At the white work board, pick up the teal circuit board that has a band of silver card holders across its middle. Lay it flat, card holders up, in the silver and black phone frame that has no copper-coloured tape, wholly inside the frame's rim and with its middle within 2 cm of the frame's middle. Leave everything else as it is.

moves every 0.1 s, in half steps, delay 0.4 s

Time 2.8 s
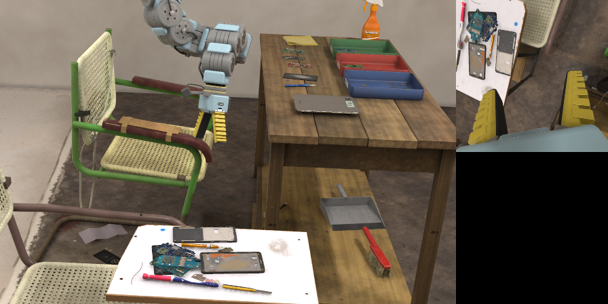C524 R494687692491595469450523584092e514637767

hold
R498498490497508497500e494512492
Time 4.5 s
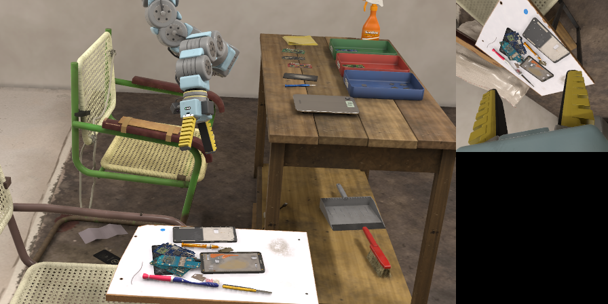C524 R487680658511584447564535569092e499641742

R487486451513544444500e451500453
R488486453517542445500e449494452
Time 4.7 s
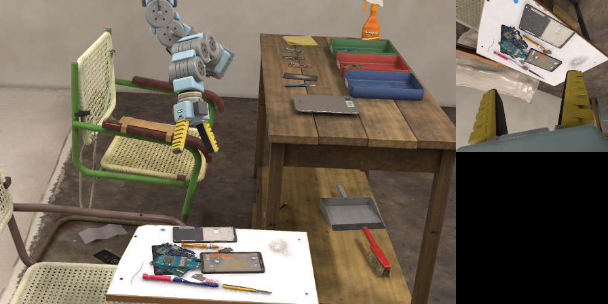C524 R486679651517581445581520555092e495642737

R489484455519542444500e444498452
R490486456524540444500e441498454
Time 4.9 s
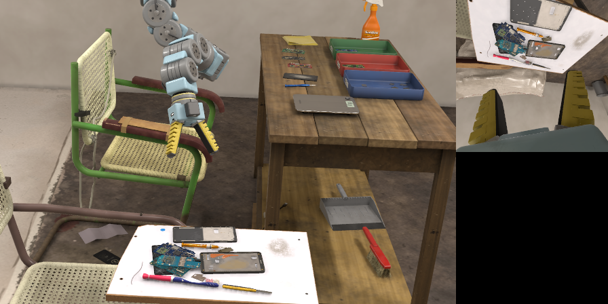C524 R484677645523579443592501539092e490642732

R489486459528538444500e435496452
R490484461531536445500e433494451
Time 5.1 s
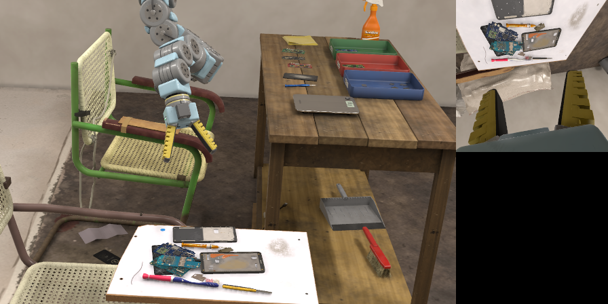C524 R483676640530576443595480523092e484642726

R490486463534536448500e432490453
R492488466539534448500
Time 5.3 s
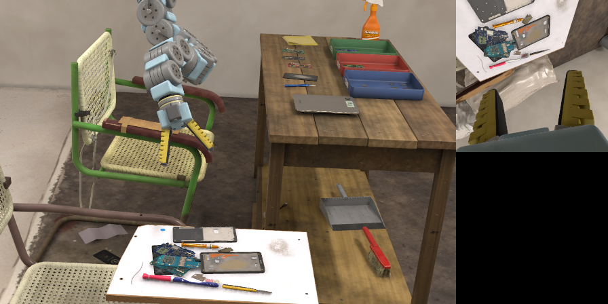C524 R482674635536574443591459505092e478642721

R489484465541534449500
R489486470545532452500
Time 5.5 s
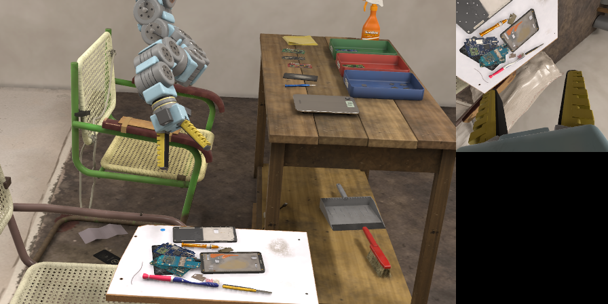C524 R480673630543572446580442487092e471641716

R493488473548532455500
R491490474551530456500e404510446
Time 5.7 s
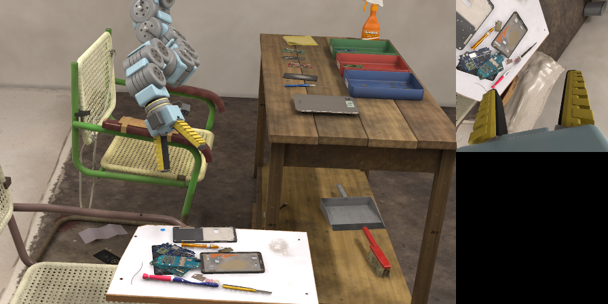C524 R479672626550570449565431468092e463639711

R492492477554528459500e417522440
R495482474560532459500e416496438
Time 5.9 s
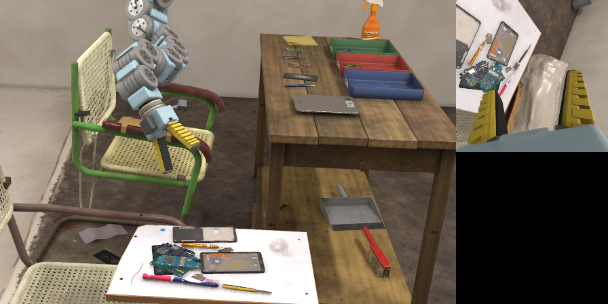C524 R478670622556568453546427449092e453636706

R489478470568534460500e413466431
R487484475565532465500e430456439
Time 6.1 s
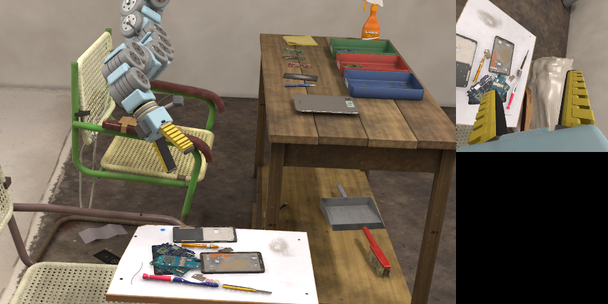C524 R478670620562567459528432432092e444636701

R496490486554526474500e453452453
R500496496544518481500e469456463
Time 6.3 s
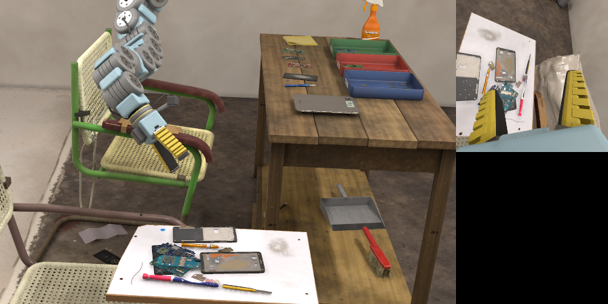C524 R478670618567565465514443419092e436636695

R498498496534514488500
R499498498523510492500
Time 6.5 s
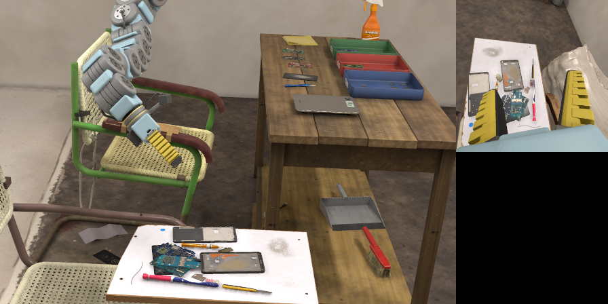C524 R475667615572563472495465406092e427631688

R498502501512504497500
hold
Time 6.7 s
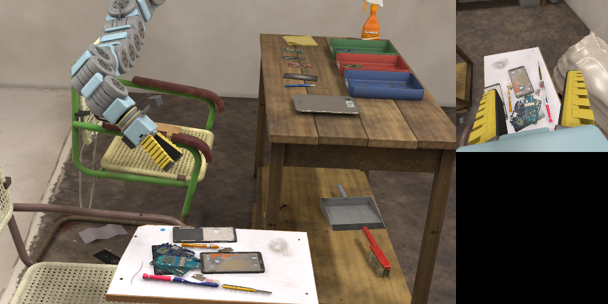C524 R476667614576561478484485402092e424626684

hold
hold
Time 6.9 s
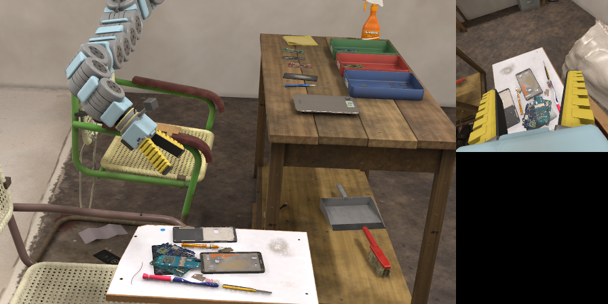C524 R476667613578560481479497402092e422622682

hold
R500500500
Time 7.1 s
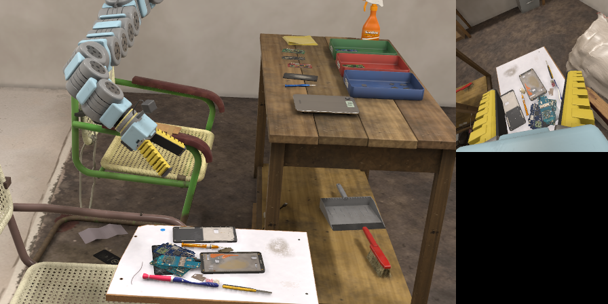C524 R475667613578560482478500402092e422621681

R501502502
R500510500e498506501
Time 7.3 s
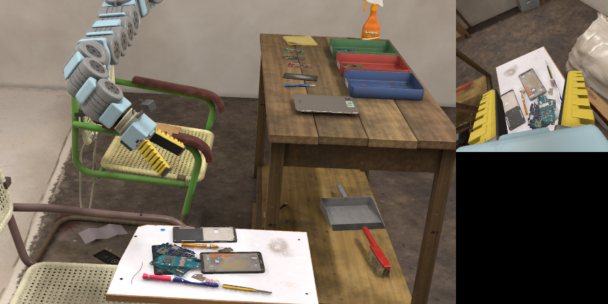C524 R475667613578560482478500402092e422621681

R500520500e497516499
R500530500e498530501
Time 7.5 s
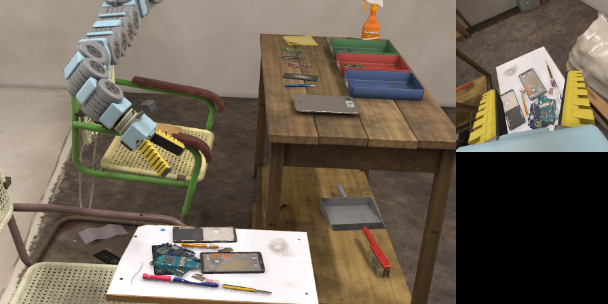C524 R475667613578560482478500402092e422621681

R503540501e500540500
R501548502e500548500
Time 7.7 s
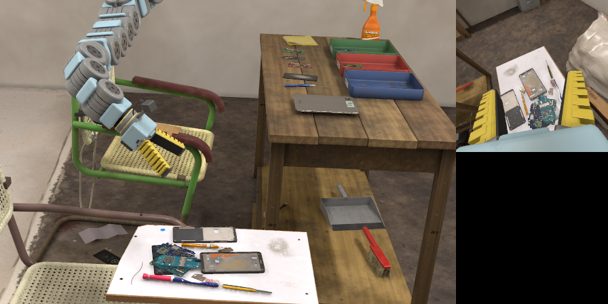C524 R475668613578560482478500402092e422622681

R501554502e503550501
R500552500e502544499
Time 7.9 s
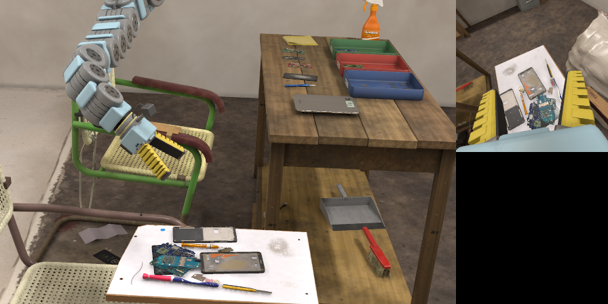C524 R475671613578560482478500403092e421625681

R502544499e500540500
R499540498e498542501
